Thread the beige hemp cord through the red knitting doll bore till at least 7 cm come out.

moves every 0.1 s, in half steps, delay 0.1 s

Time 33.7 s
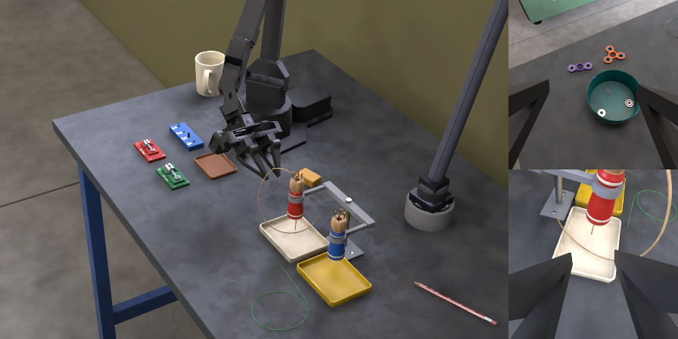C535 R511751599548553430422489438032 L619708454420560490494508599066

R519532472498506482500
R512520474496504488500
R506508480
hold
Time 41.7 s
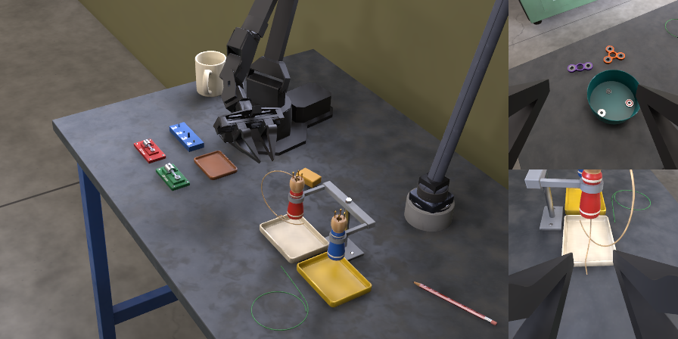C535 R507747610537541417409498459030 L619708454421560490494508599066

hold
hold
hold
hold
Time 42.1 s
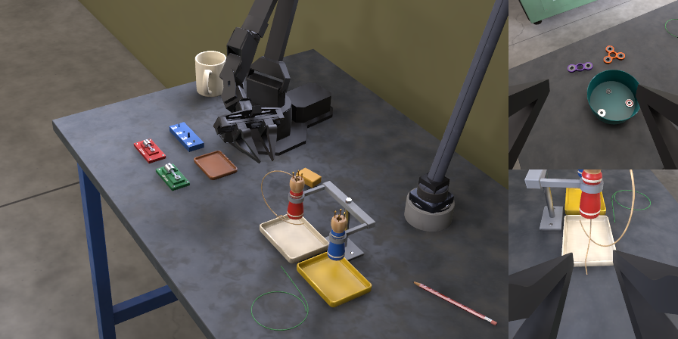C535 R507747610537541417409498459030 L619708454421560490494508599066

done
